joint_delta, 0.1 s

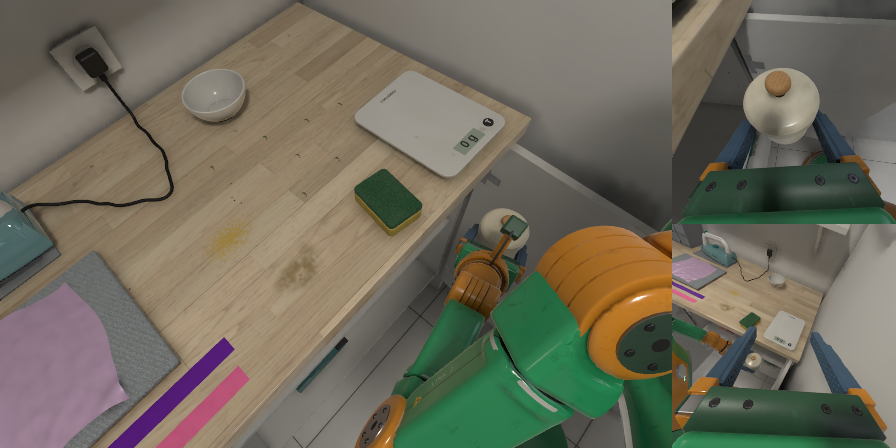R joints 93 39 -27 121 -78 89 20, 318 -19 1268, 41 76 -50, 90 -41 11, 80. L joints -34 38 -19 123 -163 25 1, 299 107 823, 65 -44 -62, -56 -83 1, 69. Torso joints 831. Camera -5 335 1434, 50 7 -86, -1 -100 -9

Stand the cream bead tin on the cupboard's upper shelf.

R500500500500499500500500 L426400585417530418416497
